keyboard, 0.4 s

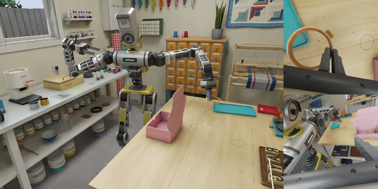R -332 198 1360, 96 26 -8, -10 7 -99, 110. L 440 505 1176, 7 95 -31, -79 -14 -59, 6. Base. Camera 624, -1 37 93, 100 3 0

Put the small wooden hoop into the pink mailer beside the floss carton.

L> a95 r8 s11 i1 q7 j5 x6
